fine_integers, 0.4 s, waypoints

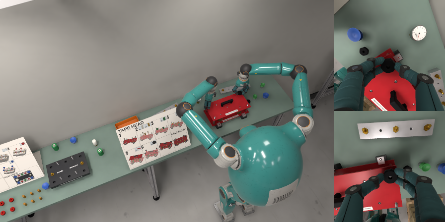R 496 -150 974, 0 0 -100, -12 -99 0, 20, tips 0 -19 144, 12 19 146, -12 19 146. L 496 91 974, 1 1 -100, 82 -58 0, 20, tips 0 19 144, 12 -18 146, -12 -19 146. Base. Camera -489 721 2639, 52 -18 -83, -38 -93 -4
49581,-14981,97408,-31337,1950,17,2024,0,-1869,14411,1151,1871,14603,-1151,1857,14607,49598,9149,97366,-27837,-14416,-269,2021,0,1861,14420,1151,-1822,14621,-1152,-1917,14608,0,0,0

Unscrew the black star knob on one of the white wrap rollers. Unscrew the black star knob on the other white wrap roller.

49387,-15147,97628,-28664,-12761,-59,537,0,1936,11832,1151,-1429,12887,-1152,-1598,12819,49502,9250,97487,-18055,-25771,-272,571,0,-2110,11738,1151,1573,12828,-1151,1558,12823,-5,-14,0
